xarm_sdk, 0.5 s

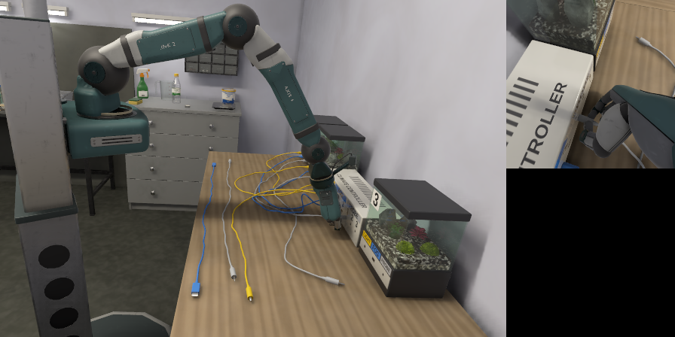R 613 -328 30, 69 23 -69, -44 -61 -65, 0, tips 19 36 106, 18 56 109, 7 45 62. Base. Camera -91 -897 491, 53 77 -35, 84 -54 8
arm.set_servo_cartesian([612.7, -327.9, 30.1, -136.4, -18.7, -53.0])
arm.set_gripper_position(0)
arm.move_thumb(18.6, 35.7, 106.1)
arm.move_index(18.4, 56.1, 108.9)
arm.move_middle(6.7, 45.5, 62.2)
base.move(0.0, 0.0, 0.0)

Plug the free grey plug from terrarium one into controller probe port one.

arm.set_servo_cartesian([621.1, -332.7, 32.0, -136.4, -18.8, -53.0])
arm.move_thumb(22.6, 57.8, 91.1)
arm.move_index(24.4, 34.1, 89.9)
arm.move_middle(6.8, 45.4, 62.2)
base.move(-0.2, 0.0, 0.0)
